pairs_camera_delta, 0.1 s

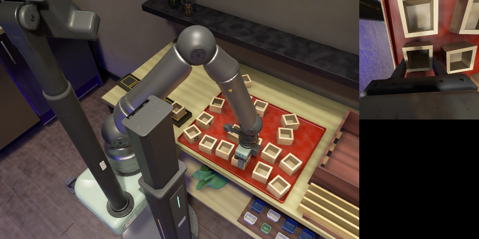R 255 158 1127, 7 64 76, 54 -67 51, 57. Base. Camera 1795, -7 -64 -76

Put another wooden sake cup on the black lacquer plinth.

position x=-2 y=-19 z=-22 rotation rx=+0.2 ry=+1.7 rz=+2.0 grip=-10 | base forward=+0 left=+0 turn_left=+0.0
